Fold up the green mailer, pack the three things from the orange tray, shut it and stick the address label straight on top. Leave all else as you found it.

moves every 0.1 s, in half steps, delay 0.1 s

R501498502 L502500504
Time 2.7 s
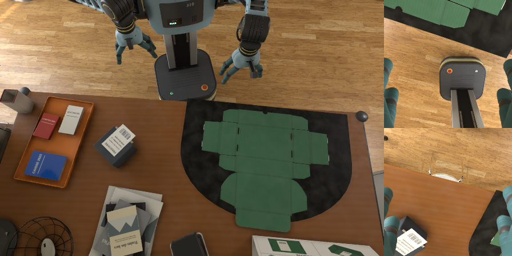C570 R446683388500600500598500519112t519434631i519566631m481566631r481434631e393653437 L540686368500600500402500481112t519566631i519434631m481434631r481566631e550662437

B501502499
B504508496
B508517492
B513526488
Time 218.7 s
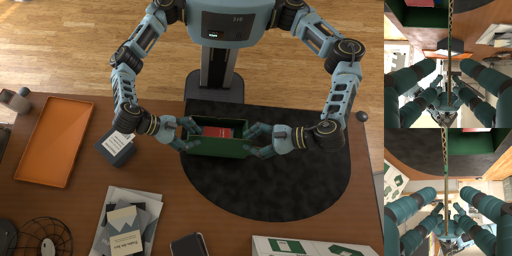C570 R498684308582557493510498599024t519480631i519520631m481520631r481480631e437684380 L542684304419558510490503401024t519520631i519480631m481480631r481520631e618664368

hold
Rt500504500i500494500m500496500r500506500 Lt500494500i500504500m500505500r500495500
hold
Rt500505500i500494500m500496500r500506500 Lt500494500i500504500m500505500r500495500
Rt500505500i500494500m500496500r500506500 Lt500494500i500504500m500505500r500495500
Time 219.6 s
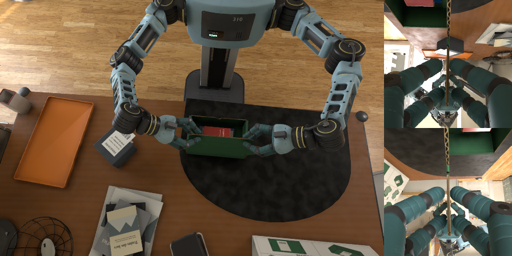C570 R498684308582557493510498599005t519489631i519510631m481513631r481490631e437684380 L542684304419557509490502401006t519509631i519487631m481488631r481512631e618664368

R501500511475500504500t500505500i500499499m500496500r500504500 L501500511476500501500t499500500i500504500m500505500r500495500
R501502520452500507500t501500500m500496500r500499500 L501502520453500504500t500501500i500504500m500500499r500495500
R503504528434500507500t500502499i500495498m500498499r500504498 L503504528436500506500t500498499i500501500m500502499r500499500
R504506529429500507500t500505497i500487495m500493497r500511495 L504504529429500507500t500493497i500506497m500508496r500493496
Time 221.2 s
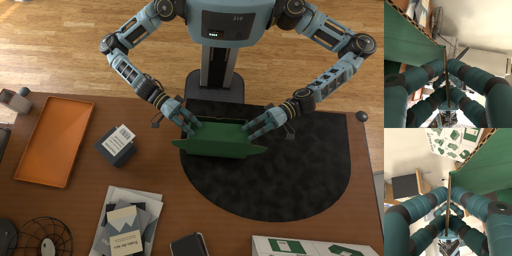C570 R499691318576510436502598518000t519494631i519508631m481506630r481492632e415707413 L543691314412510453497401483000t519505631i519491631m481494630r481508631e647686391

R500524500449502506500 L502522499452498507500
L501516497473498505500
L501508497
R499504498
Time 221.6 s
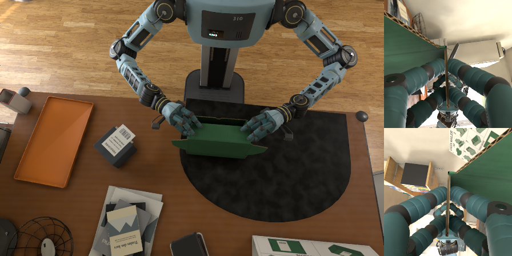C570 R499694318576492435499599486000t519494631i519508631m481506630r481493632e420719418 L543694314413492451500401515000t519505631i519491631m481493630r481507631e644706395

R499504498500500500500
hold
Li500514493m500515492r500484492
R500502500t500508496i500486493m500491495r500516492 Lt500491496i500512495m500513494r500487494
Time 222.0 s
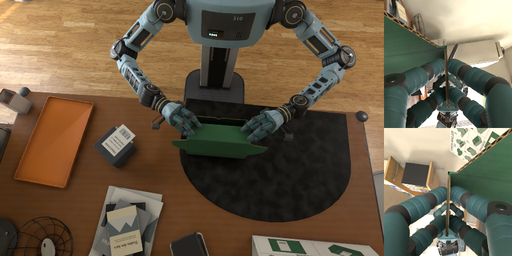C570 R499694318576491435499599485000t519494631i519508631m481506630r481493632e421720418 L543694314413492451501401516000t519505631i519491631m481493630r481507631e643707395

R502496499520500499500t500503498i500494497m500496498r500507497 L497496499521502498500t500496499i500505498m500506498r500494498
R502486499545498495500t500499500i500501500m500501500r500499500 L497486499547502496500t500501500i500499500m500499500r500501500
R500478500566498493500t500497500i500503500m500503500r500497500 L499478498567502495500t500503500i500497500m500497500r500503500e524368472
R499474498575500493500t500496500i500505500m500505500r500495500 L501474497575500493500t500504500i500495500m500495500r500505500e511376474
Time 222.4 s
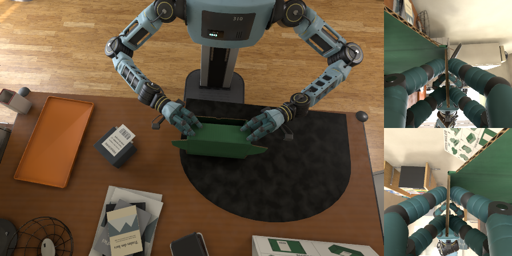C570 R499693318576499435500600499000t519492631i519509631m481508630r481491632e417714416 L542693314412500452499400501000t519507631i519490631m481492631r481509632e645700394

R496474496578502494500t500488500i500512500m500513501r500488499 L505474493577498492500t500514499i500487500m500487500r500512499e499398476
R495474491578502494500t500487500i500510500m500510501r500488499 L505474488578498490500i500491500m500490500r500513499
R496474488577502492500t500492501 L504474487579498492500t500508500i500495500r500511499
R497472490575500493500t500498500r500498499 L503472487576498491500r500503499
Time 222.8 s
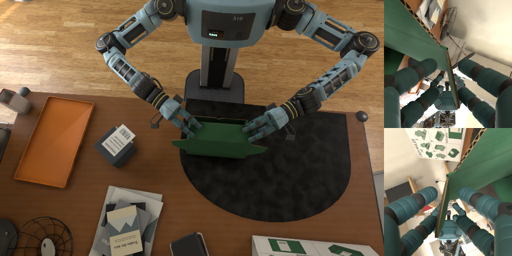C570 R498690316576525441505590544023t519480631i519519631m481518631r481480631e414701410 L543689312413525457495410457023t519519631i519480631m481482631r481520631e646682389

R471464506563500495500r500501500 L530464501565498492500r500499500
R441450525549500495500m500501500r500502500 L563450513551500494500
R434448524547500496500 L568448510549500495500
R450454507555500494500 L549454495556500496500r500499500
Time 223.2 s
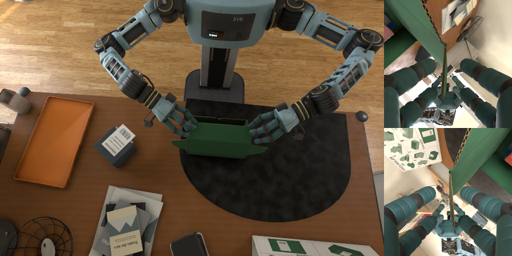C570 R493684317577542453508568573024t519480631i519520631m481520631r481479631e416695403 L549684312415542469493432427024t519520631i519480631m481480631r481521631e644674387

R472466480566498493500 L521466476566500493500
R484478463572500495500 L507476461572500491500
R481496463570502505500 L510494461567498482500
R472516472565504518500 L521516467559496470500e417458441
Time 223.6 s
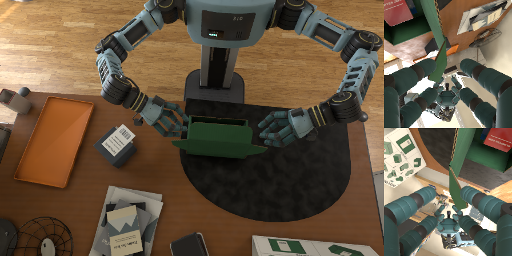C570 R487679315579554472509535593024t519480631i519520631m481520631r481480631e420688395 L554678308417555488491465407024t519520631i519480631m481480631r481521631e638670381

R456544484552506536500 L540542477544494453500
R445568492541508553500 L554568482530492440500
R435588495531506565500 L563586484519494432500
R433592496528506569500 L563594484515494427500
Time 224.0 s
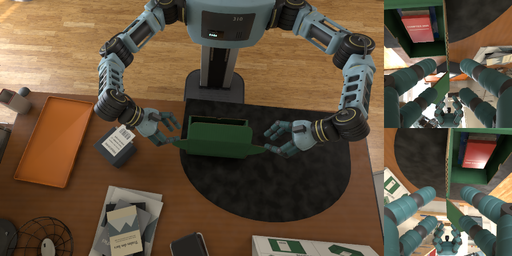C570 R481685312568572488509508599024t519480631i519520631m481520631r481480631e429680386 L559685304431573502489491401024t519520631i519480631m481480631r481521631e625663372

R448570499520504553500 L550570488510496445500
R471540501511502530500 L529540494505498466500
hold
R497504504
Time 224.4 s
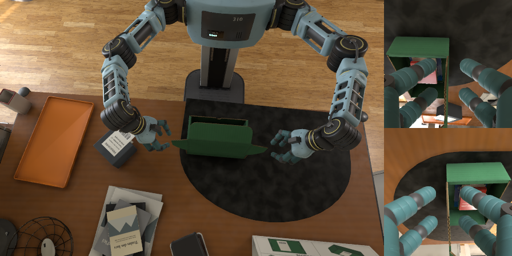C570 R471698311542591498510497599024t519480631i519520631m481520631r481480631e433676383 L569698301459591507491503400024t519520631i519480631m481480631r481521631e618661369

hold
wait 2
R501500502 L499500503
R504500503 L499502503
L499502503
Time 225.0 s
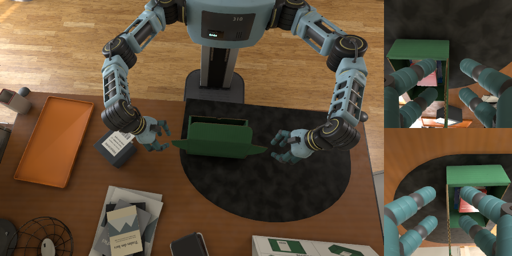C570 R471699311541591498510498599024t519480631i519520631m481520631r481480631e433676383 L569698301460592506490503400024t519520631i519480631m481480631r481521631e618661369

hold
R501500502
hold
hold
R519506502498500501500 L479506506498500501500
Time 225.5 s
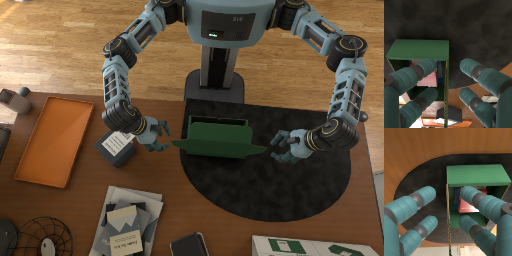C570 R471699311541591498510498599024t519480631i519520631m481520631r481480631e434676383 L569699301460592506490503400024t519520631i519480631m481480631r481521631e618661369

R538514503496500500500 L459512512495500503500
R553518502494500501500 L442518514494498501500
R555518502494500501500 L440518515494498501500
R547514501494500501500 L446516512
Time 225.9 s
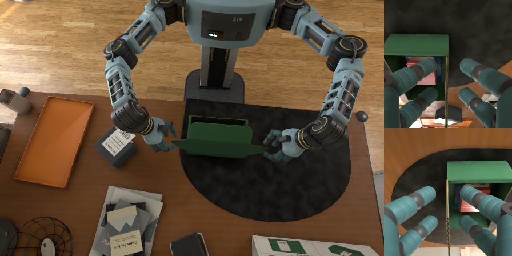C570 R477701311540591496510500599024t519480631i519520631m481520631r481480631e434677382 L562701302460592504491500400024t519520631i519480631m481480631r481521631e618661369

R538512501 L455514509496500502500
R523508502 L472508507
L487504505
hold
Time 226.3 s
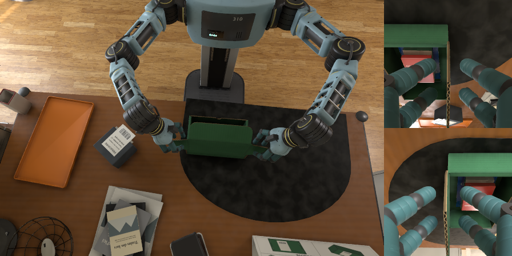C570 R483703311540591494510502599024t519480631i519520631m481520631r481480631e435679382 L555703304460591502491498400024t519520631i519480631m481480631r481521631e617662368

R501498502
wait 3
R499498503
R499496503 L502496504
hold
hold
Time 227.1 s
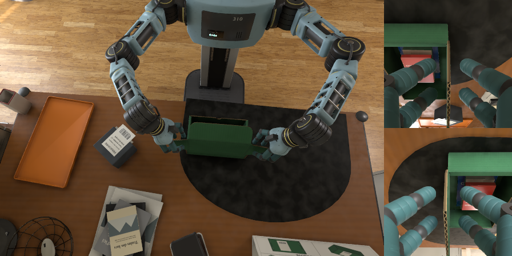C570 R483703310540591494510502599024t519480631i519520631m481520631r481480631e435679381 L555703304459591502491498400024t519520631i519480631m481480631r481521631e617662368

hold
hold
Le497518495
L499498503e497540490
Le495558485
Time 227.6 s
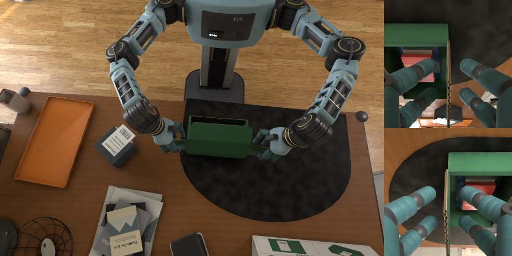C570 R483703310540591494510502599024t519480631i519520631m481520631r481480631e435679381 L555703304459591502491498400024t519520631i519480631m481480631r481521631e617662368

Le489566483
Le482570482
Le478566484
Le470564486
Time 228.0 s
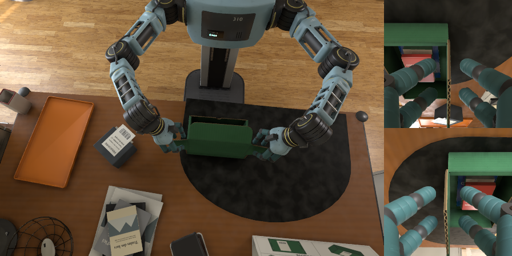C570 R483703310540591494510502599024t519480631i519520631m481520631r481480631e435679381 L555703304459591502491498400024t519520631i519480631m481480631r481521631e616673366

Le466560486
Le457566486
Le449572488
Rt500504500i500494500m500495500r500505500 Lt500495500i500504500m500504500r500496500e453552490
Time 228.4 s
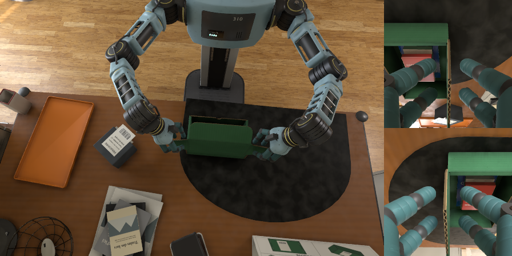C570 R483703311540591494510502599024t519480631i519520631m481520631r481480631e435679381 L555703304459591502491498400024t519520631i519480631m481480631r481521631e612683364

hold
Rt500504500i500494500m500495500r500505500 Lt500495500i500504500m500504500r500496500
Rt500505500i500494500m500495500r500505500 Lt500495500i500504500m500504500r500496500e502492499
Ri500494500m500495500r500505500 Lt500495500i500504500m500504500r500496500
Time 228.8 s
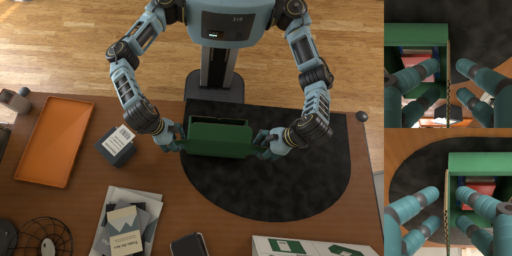C570 R483703310540591494510502599017t519483631i519516631m481516631r481484631e435679381 L555703304459591502491498400017t519516631i519483631m481483631r481518631e607690363

Rt500505500i500494500m500495500r500505500 Lt500495500i500504500m500504500r500496500
Rt500505500i500494500m500495500r500505500 Lt500495500i500504500m500504500r500496500e504490500
Rt500505500i500494500m500495500r500505500 Lt500495500i500504500m500504500r500496500
R501500506502510499500t500505500m500495500r500505500 L501500506502490499500t500495500i500504500m500504500r500496500
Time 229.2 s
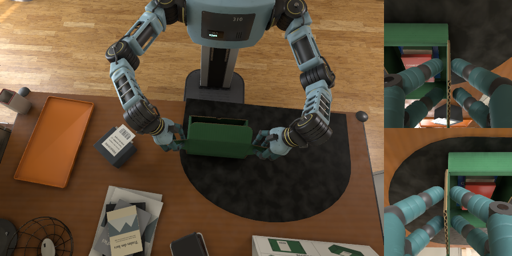C570 R483703310540591494510502599005t519489631i519509631m481511631r481489631e435679381 L555703304459591502491498400006t519510631i519487631m481488631r481513631e608689363

R503500514507532496500t500501500i500498499m500497500r500501500 L500500513507466501500t500500499i500504500m500504500r500496500
R505500522512554494500t500504498i500492496m500494497r500506497 L500500522513444503500i500499500m500504500r500496500
R508500525518568491500t500508496i500486493m500488494r500512494 L497500526519432506500t500500499i500499500m500499500r500496500
R511500526521572487500t500511494i500483491m500484491r500515492 L496500527522430509500t500498499i500502499m500502499r500499499
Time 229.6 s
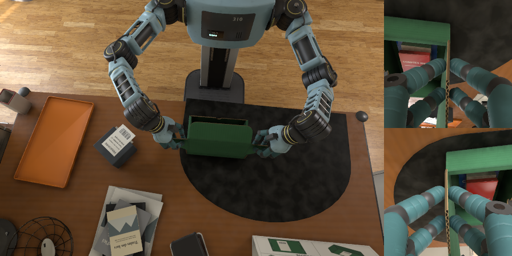C570 R483703312540591491525499597000t519491631i519507632m481508632r481492631e433680383 L555703305459591498507501400002t519509631i519491631m481491631r481508631e611690364

R514500524523572484500i500485492 L491500527524430512500t500493497i500509497m500509496r500494497
R516500523521570480500 L488500524526430516500t500489496i500514494m500516493r500489494
R519500520521570476500r500513494 L485502523525430519500t500488495i500515493m500518491r500486493
R519500520518568473500t500510496 L484502522523430524500
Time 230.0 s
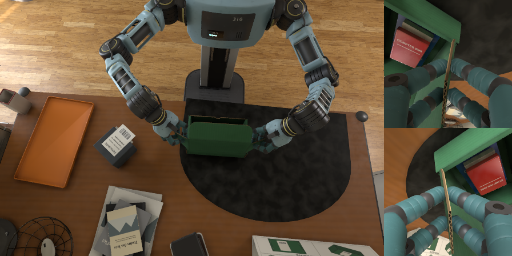C570 R485703316542589484562484577000t519491630i519505631m481507631r481493630e427682387 L554703309456589492546516413000t519508631i519494630m481491631r481506630e615695367

R522502518515568468500 L482502522519432529500
R522502518509568464500 L481502521514432533500
R524504517503566462500 L479504520510434538500e525556537
R524506517496564462500 L479506520504436538500
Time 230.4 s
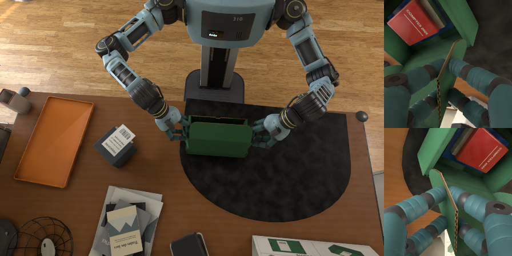C570 R489703318548583473583466544000t519492630i519506631m481508631r481493630e422684393 L551703312448583483573534441000t519507630i519493631m481491631r481506630e620701371

R524508517488558463500 L480508522495442538500
R522512522478548466500 L484512526484452535500
R517516529468534476500 L489518530471466531500
R514522536459522485500i500482491m500481491r500512495 L494522537461480524500t500491496i500517491r500488494
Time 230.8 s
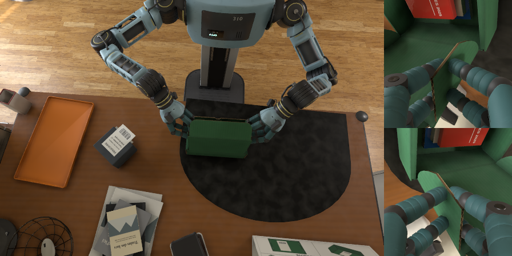C570 R492704320550573454586452518000t519492630i519507632m481509632r481494630e415688402 L548704315442573464581548466000t519507630i519492631m481490632r481505629e625710379

R509526540452508493500 L498528539454494515500
R507530541449498501500 L502532539448502508500t500491497m500521490r500490495
R504534538448492508500 L504536538447508502500
R503538537448490513500 L505540536445512498500
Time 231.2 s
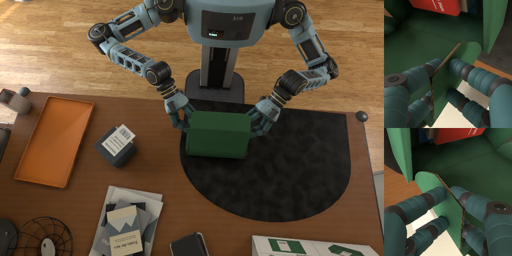C570 R494708326547553430585453521000t519492630i519508632m481511632r481494630e410691413 L547708321440554440580547463001t519508630i519491631m481488632r481505629e633718392

R501540533449488515500t500509497m500480490r500511495e490538559 L506542533446512496500
R507538532454488515500e500558554 L506540529450512494500
R509530522462490510500e515592553 L505534522460510496500
R505524515471492508500e529610557 L503528514470508497500
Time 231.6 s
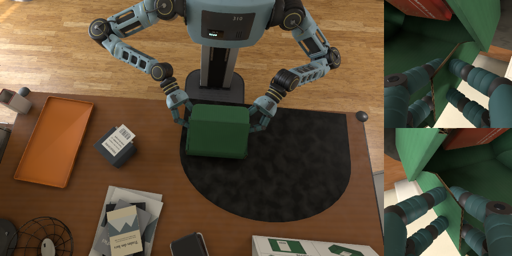C570 R494714332547535419588470538000t519492630i519507632m481509632r481493630e408696423 L548714326439535429579530446000t519508630i519491631m481490632r481505629e640721408

R497520508476496505500e540614561 L501524511477506498500e501516542
R495520507478496505500i500482490m500482490r500514494e544600561 L500522509479506499500e497516538
R496518504482498505500e542578553 L500520509481506498500i500518490
R495512503487498502500e529548535 L501516506487506500500
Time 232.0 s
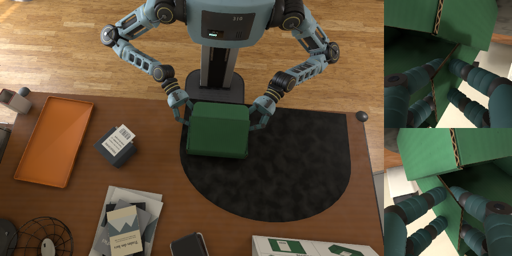C570 R495718334548524416587481544000t519492630i519507632m481509632r481492630e413714433 L549717328437525426578519440000t519508630i519492631m481491632r481506629e641724416

Re515524517 L499510503
hold
R499500498i500482490m500481489r500512495
hold
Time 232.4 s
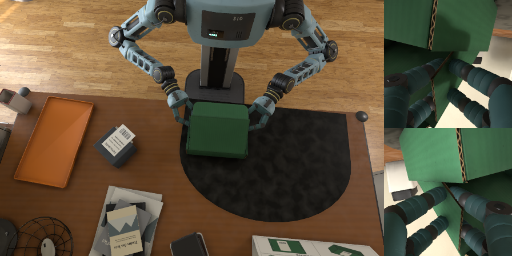C570 R494719335548521415588485545000t519492630i519507632m481509632r481493630e417720437 L549719329437521426577515438000t519508630i519492631m481491632r481506629e641725418

hold
L501498502500500500500
hold
Lt500492497i500518490m500520489r500489496
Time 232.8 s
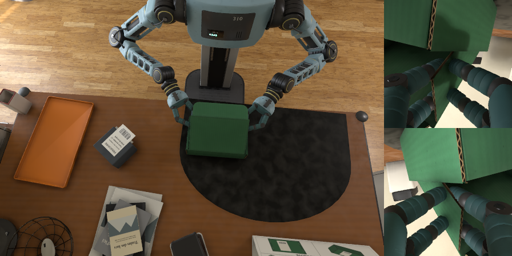C570 R494720334548521415588484545000t519492630i519507632m481509631r481493630e417721437 L549719329437521425578515439000t519508630i519492631m481490632r481506629e641725418

hold
Lt500494498i500514492m500515492r500492497
Lt500498500i500505498m500505498r500497499
Lt500501500i500499500m500499500r500501500
Lt500503500i500497500m500497500r500503500
Lt500506500i500496499m500496499r500505500
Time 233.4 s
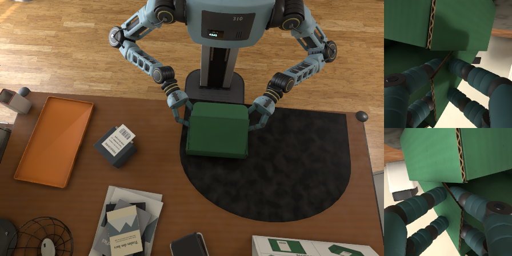C570 R494719334548521415588484545000t519492630i519507632m481509631r481493630e417721437 L549719329437521425578515439002t519508630i519490632m481489632r481507630e640725419

Rt500508498m500480489r500511496 L498500501t500508501i500494499m500495499r500509501
Lr500509501
Lt500502500i500497500m500498499r500505501
hold
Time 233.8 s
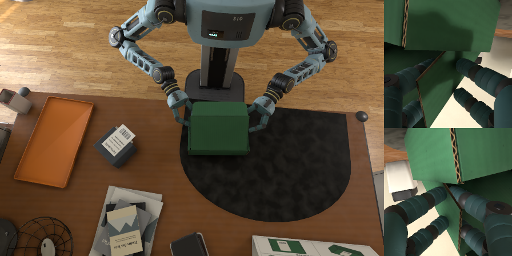C570 R494720334548521415588484546000t519492631i519507632m481509631r481494630e417720437 L549719329437521425577515439016t519516631i519484631m481483631r481515630e641725418

Lm500501500
hold
L501500502500502500500e488516511
Le469536523
Le447556533
Le433564536
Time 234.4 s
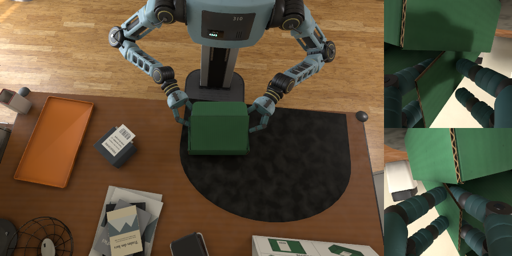C570 R494720334548521415588484546000t519492631i519507632m481509631r481494630e417720437 L549719329436521426577515438016t519516631i519484631m481484631r481516631e639727420

Le421566538
Le411562536
L499500503496500502500e412554538
L499502507487502502500e444532540
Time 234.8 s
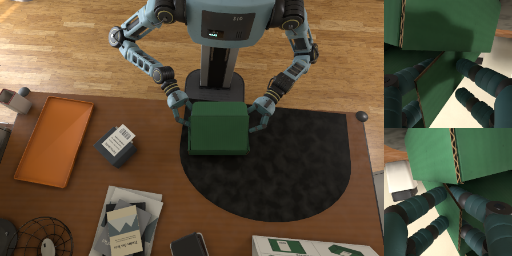C570 R494720334548521415588484546000t519492631i519507632m481509631r481494630e417720437 L549719329436521426577515438016t519516631i519484631m481484631r481516631e626738426

L500504513479506502500
L507502528480520501500
L518500540493532499500
L538492544513536498500
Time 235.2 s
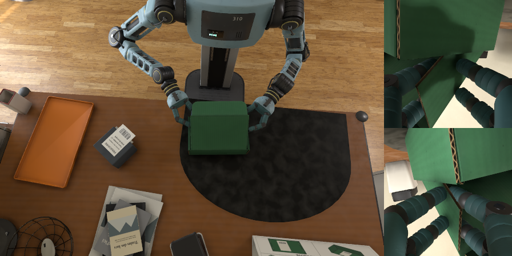C570 R494720334548521415588484546000t519492631i519507632m481509632r481494630e417720437 L549719331433514427574510433016t519516631i519483631m481484631r481516631e623740432

Ri500482490m500479488r500508496 L553480538528532493500i500502499e622390476
L556460527537530479500i500506498m500506498r500499500e607382450
L547444514537528463500t500497499i500511497m500514496r500494498
L524434503525526447500t500494498i500513496m500515495r500489496
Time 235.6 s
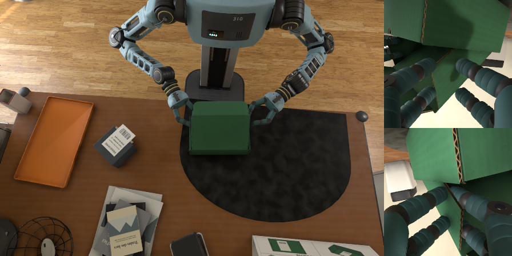C570 R494720334548521415587484546000t519493631i519507632m481510632r481495630e417720437 L556717338421524444561516422018t519516631i519482631m481481632r481516631e643723428

L509430495513522437500t500501501i500500501m500499500r500501501
L496432493503520436500
L489436492501520436500i500494502
L474440493501524436500
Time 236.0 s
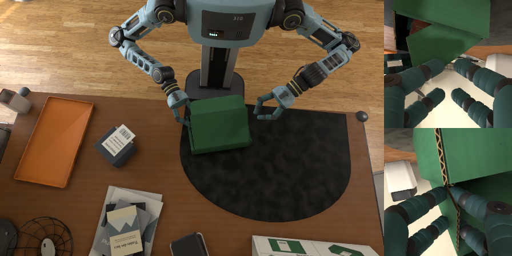C570 R494719334548521415587484546000t519493631i519507631m481509631r481495630e417720437 L559708338426552458554508416009t519514630i519489630m481489630r481511630e650705408

L454442494502530434500
L431446497505536430500r500501500
L410454499507540429500e358412348
L391464501512542431500e348378373
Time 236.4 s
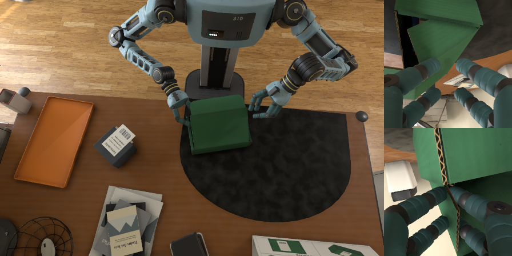C570 R494719334548521415587484546000t519493631i519507631m481509631r481494630e417720437 L553699337448580471537491408016t519516631i519484631m481484631r481516631e636699382

Re500506500 L378472503513542433500e345360406
L369482508514540439500e339356438
L363494513510534450500e341366469
L357508519510528461500e343380496
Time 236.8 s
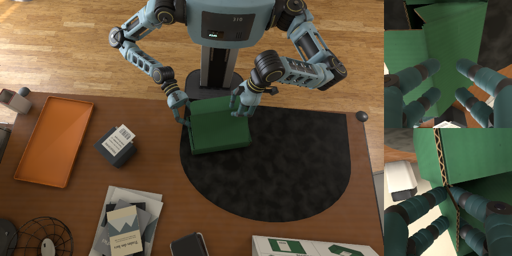C570 R494720334548521415587484546000t519492631i519507631m481509631r481495630e417721437 L534694337480597488508490401016t519516631i519484631m481484631r481516631e609678363

Ri500481490r500507497 L357518523509520473500e343414512
L378520521507514483500e361450519
L422514515e415484514
hold
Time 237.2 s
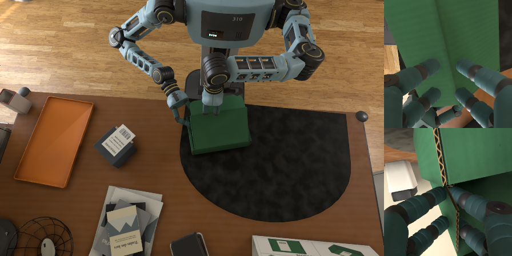C570 R494720334548520415587484546000t519492631i519506631m481509631r481494630e417721437 L510696340500600496492496400016t519516631i519484631m481484631r481516631e581661363

hold
hold
hold
hold
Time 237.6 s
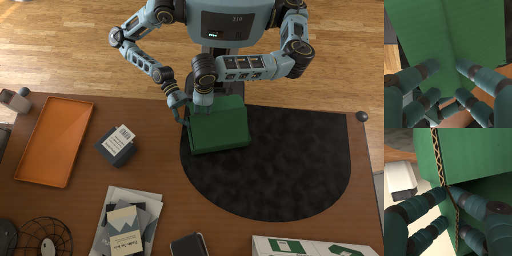C570 R494720334548521415587484546000t519492631i519506631m481508631r481494630e417721437 L506697341500600496491496400016t519516631i519484631m481484631r481516631e577660364

L497506504500492500500t500511500i500490500m500489500r500510500
L495512507500482500500t500518500i500482500m500482500r500518500
L491516509500474500500
L491518509500472500500
